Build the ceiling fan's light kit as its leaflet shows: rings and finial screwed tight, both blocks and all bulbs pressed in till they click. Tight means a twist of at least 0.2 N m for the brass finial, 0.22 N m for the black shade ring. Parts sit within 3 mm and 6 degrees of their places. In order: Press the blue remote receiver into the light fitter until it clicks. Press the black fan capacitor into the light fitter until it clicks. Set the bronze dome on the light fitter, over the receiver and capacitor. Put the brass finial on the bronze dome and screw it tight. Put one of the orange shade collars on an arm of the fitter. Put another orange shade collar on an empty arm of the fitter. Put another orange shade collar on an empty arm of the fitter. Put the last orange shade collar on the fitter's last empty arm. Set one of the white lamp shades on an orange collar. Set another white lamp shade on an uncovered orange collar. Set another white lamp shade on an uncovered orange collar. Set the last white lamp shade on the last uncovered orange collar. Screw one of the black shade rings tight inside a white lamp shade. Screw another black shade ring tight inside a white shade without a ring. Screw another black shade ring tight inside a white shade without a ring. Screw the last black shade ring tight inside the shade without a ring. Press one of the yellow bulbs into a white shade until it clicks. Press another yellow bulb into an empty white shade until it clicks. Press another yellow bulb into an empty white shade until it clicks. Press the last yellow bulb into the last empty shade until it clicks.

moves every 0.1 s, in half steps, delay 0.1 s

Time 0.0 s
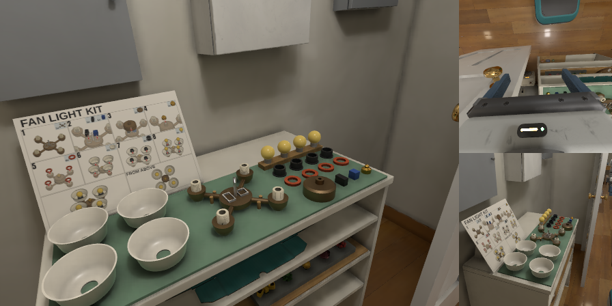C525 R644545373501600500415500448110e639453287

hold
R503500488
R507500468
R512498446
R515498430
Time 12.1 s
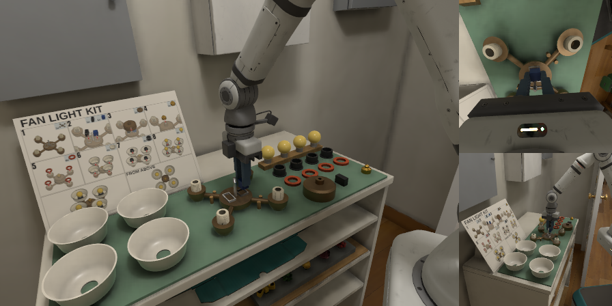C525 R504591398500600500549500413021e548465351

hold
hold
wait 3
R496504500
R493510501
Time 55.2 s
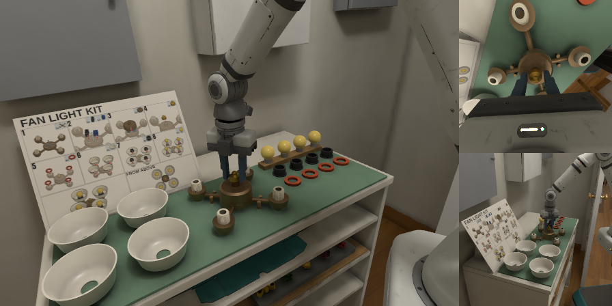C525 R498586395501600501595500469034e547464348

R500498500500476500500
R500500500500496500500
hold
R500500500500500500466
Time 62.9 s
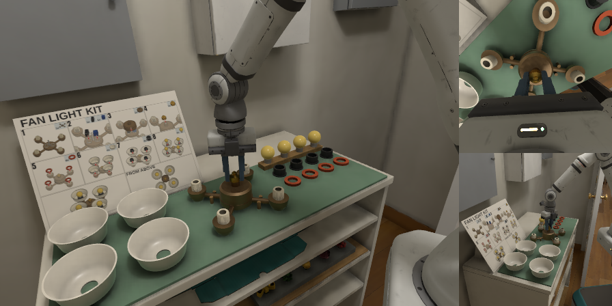C525 R499587395501600501600499499024e547464348

R500498500500592500500
R500498500500612500500
R500498500500616500500
R500498500499616502500
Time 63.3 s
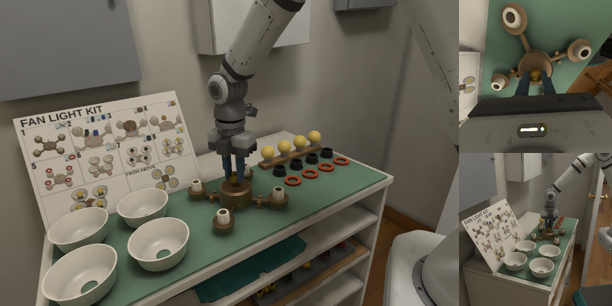C525 R499587395501600501577500436024e547464348

R500498500501616503500
R500498500502618501500
R500500500500618500500
R500500500500616500500
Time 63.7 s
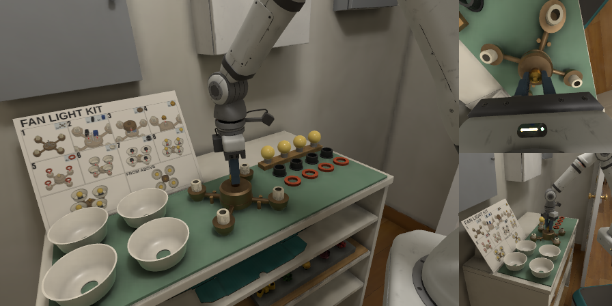C525 R499587395501600500501500400024e547464348

R500500500500616500500
R500500500502616501500
R500500500502616501500
R500500500502618501500
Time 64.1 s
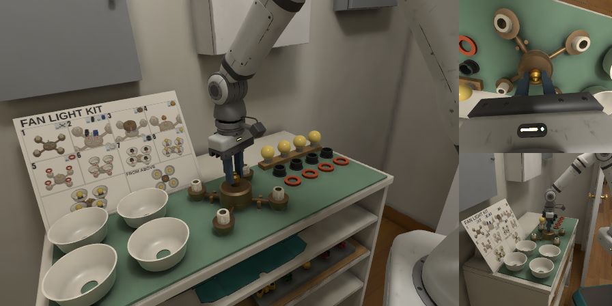C525 R499587395501600500424501435024e547464348

R500500500499618502500
R500500500501616503500
R500500500502616501500
R500500500500616500500
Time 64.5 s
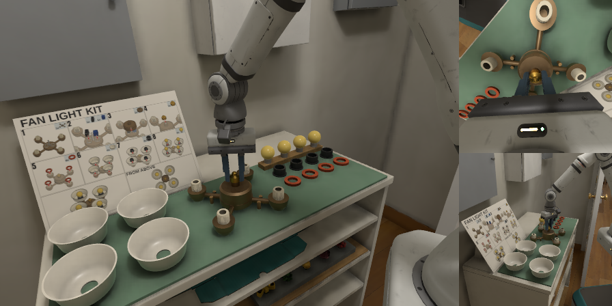C525 R499587395501600501401501516024e547464348

R500500500499618502500
R500500500499618502500
R500500500501616503500
R500500500502616501500
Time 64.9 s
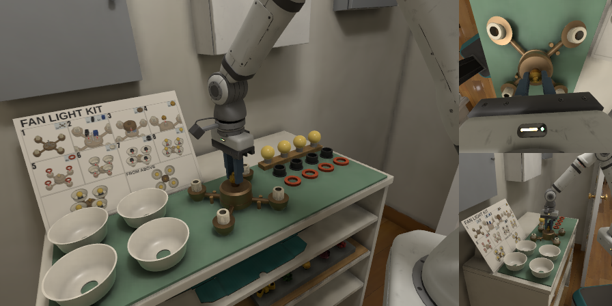C525 R499587395501600500449500586024e547464348

R500500500500618500500
R500500500502618501500
R500500500502608501500
R500500500500568500500
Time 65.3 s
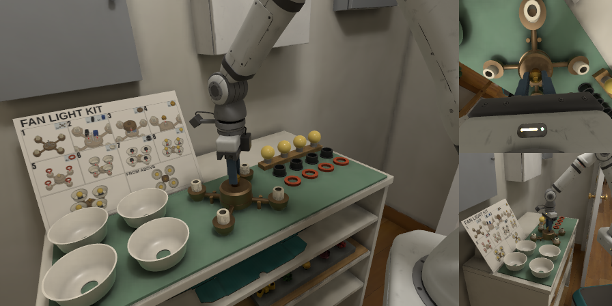C525 R499587395501600500533499594024e547464348

hold
R500500500500504500500
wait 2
R500500500500500500510
hold
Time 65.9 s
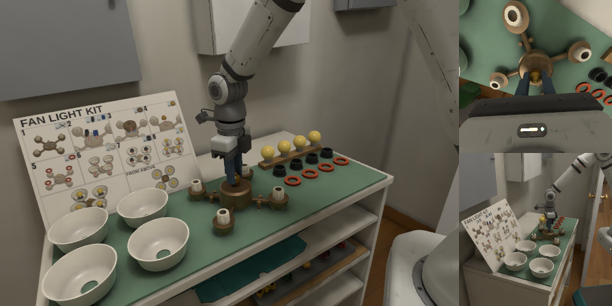C525 R499587395501600500551499586024e547464348

hold
hold
R500498500500492500500
R500498500500452500500
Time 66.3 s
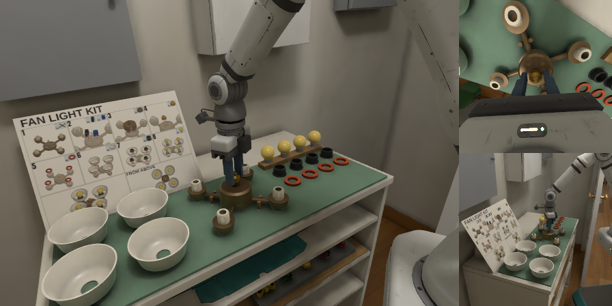C525 R499587396501600500551499586034e546464348

R500500500500408500500
R501500498500386500500
R501500498500384500500
R500498500500384500500
